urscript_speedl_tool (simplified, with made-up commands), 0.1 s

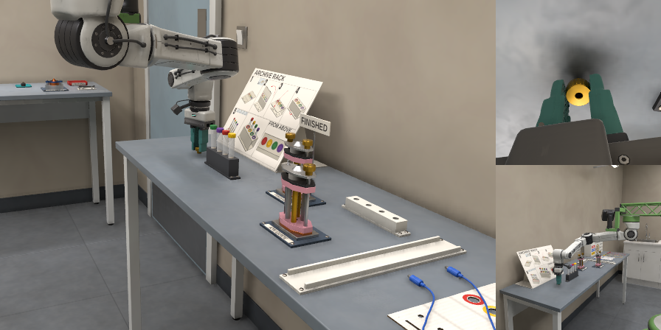R -145 418 1665, 0 100 0, 75 0 -66, 24. Base. Camera 1277, 1 27 96, 100 -3 0

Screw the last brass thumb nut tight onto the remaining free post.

speedl(in_tool([0.003, -0.003, -0.219, 0.00, 0.00, 0.00]), a=5)
rq_move(255)
set_base([0.000, 0.000, 0.00])
